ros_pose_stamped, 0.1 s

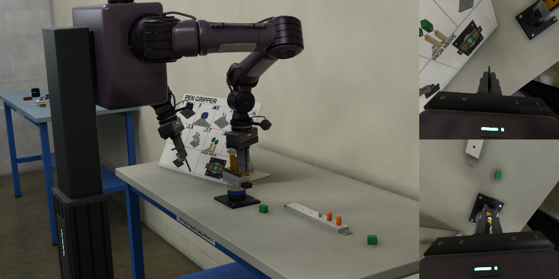R 379 -65 114, 0 0 -100, -89 -46 0, 9. L 321 235 110, 25 -23 -94, -65 -76 1, 5. Base. Camera -551 -1636 621, 45 86 -22, 88 -47 -5
right_pose: {position: {x: 0.3788, y: -0.0649, z: 0.1139}, orientation: {x: 0.855, y: -0.518, z: -0.001, w: 0.001}}
right_gripper: {position: 0.0090}
left_pose: {position: {x: 0.3207, y: 0.2352, z: 0.1099}, orientation: {x: 0.923, y: -0.343, z: 0.162, w: 0.065}}
left_gripper: {position: 0.0046}
base: {forward: 0.0000, left: 0.0000, turn_left: 0.000}

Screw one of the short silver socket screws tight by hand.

right_pose: {position: {x: 0.3756, y: -0.0665, z: 0.1134}, orientation: {x: 0.711, y: -0.703, z: -0.001, w: 0.002}}
right_gripper: {position: 0.0000}
left_pose: {position: {x: 0.3204, y: 0.2352, z: 0.1099}, orientation: {x: 0.923, y: -0.343, z: 0.162, w: 0.065}}
left_gripper: {position: 0.0003}
base: {forward: -0.0001, left: -0.0001, turn_left: 0.000}
